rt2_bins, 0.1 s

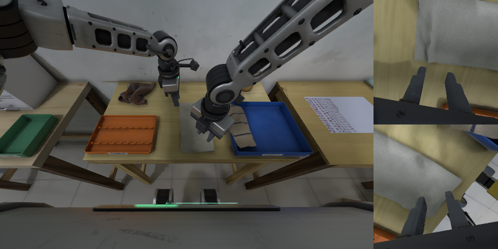R 320 -63 74, 2 4 -100, -71 -70 -4, 32. L 485 41 72, 1 -11 -99, -100 1 -1, 32. Base. Head 0 56. Camera 111 0 445, 56 0 -83, 0 -100 0

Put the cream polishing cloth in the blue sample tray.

0 130 124 129 132 127 143 182 125 128 128 126 130 128 180 128 128 128 128 128
